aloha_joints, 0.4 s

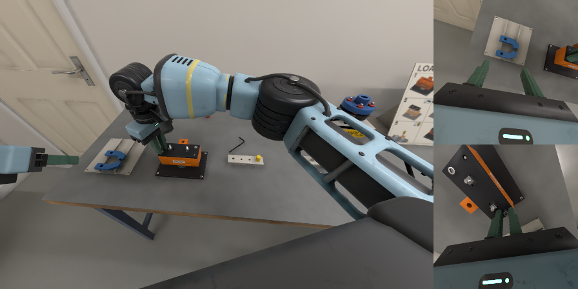R joints 121 -5 -90 62 -86 91 -161, 537 82 98, 0 1 -100, -75 66 1, 14. L joints 148 75 -114 129 -104 62 43, 497 313 158, 57 -15 -81, -26 -97 -1, 66. Torso joints 402. Base. Head -14 47. Camera 193 -19 446, 66 -16 -73, -24 -97 0
[2.584, 1.317, -1.983, 2.248, -1.814, 1.088, 0.743, 0.60, 2.111, -0.091, -1.567, 1.088, -1.505, 1.595, -2.807, 0.12, 0.402, 0.000, 0.000, 0.000, -0.240, 0.820]

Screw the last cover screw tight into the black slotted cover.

[2.584, 1.317, -1.983, 2.248, -1.814, 1.088, 0.743, 0.60, 2.111, -0.090, -1.567, 1.088, -1.505, 1.594, -2.783, 0.00, 0.402, 0.000, 0.000, 0.000, -0.239, 0.819]
